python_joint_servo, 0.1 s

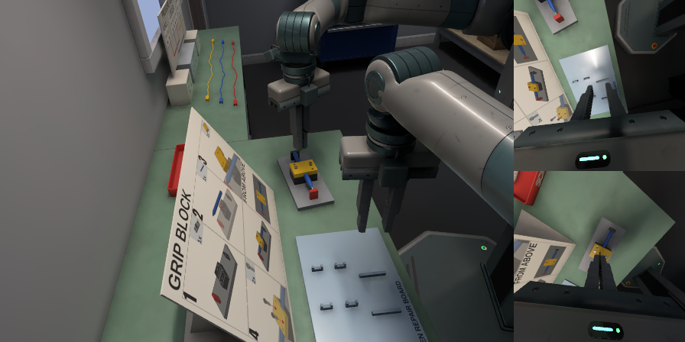R joints 96 1 -86 82 96 -95 -51, 583 113 121, -1 0 -100, -74 -68 1, 3. L joints 116 71 -102 131 -75 94 -22, 427 362 142, 0 0 -100, -99 -15 0, 30. Torso joints 603. Base. Camera 498 778 597, 22 -74 -64, -97 -21 -9
right.servo_j([1.681, 0.018, -1.496, 1.426, 1.670, -1.664, -0.896])
right.gripper.move(0.003)
left.servo_j([2.031, 1.236, -1.774, 2.286, -1.314, 1.645, -0.378])
left.gripper.move(0.030)
torso.move(0.603)
base.move(0.000, 0.000, 0.000)

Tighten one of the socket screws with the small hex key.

right.servo_j([1.673, 0.024, -1.481, 1.441, 1.658, -1.669, -1.453])
right.gripper.move(0.000)
